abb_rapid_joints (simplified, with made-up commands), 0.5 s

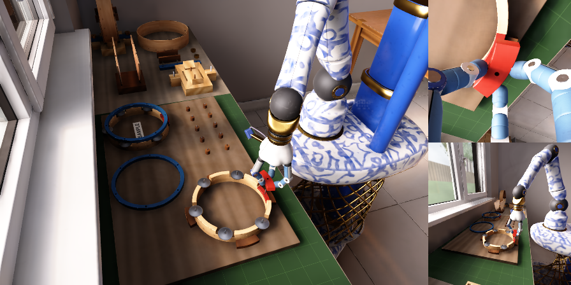R joints 8 14 46 131 -16 39 -130, 332 186 98, 1 1 -100, -100 1 -1, 25, tips 0 -22 147, 17 10 146, -17 10 146. Torso joints 443. Base. Camera 667 697 758, -23 -71 -67, -95 30 1
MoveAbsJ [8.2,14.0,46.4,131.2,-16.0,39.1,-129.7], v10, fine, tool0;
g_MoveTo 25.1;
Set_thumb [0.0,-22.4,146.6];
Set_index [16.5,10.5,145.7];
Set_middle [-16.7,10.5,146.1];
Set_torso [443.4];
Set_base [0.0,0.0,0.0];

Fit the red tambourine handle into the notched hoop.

MoveAbsJ [8.6,12.9,46.8,132.3,-15.0,38.8,-129.7], v20, fine, tool0;
g_MoveTo 10.5;
Set_thumb [0.0,-18.4,145.3];
Set_index [15.6,7.7,144.8];
Set_middle [-14.8,6.8,145.0];
Set_base [0.0,0.1,0.0];
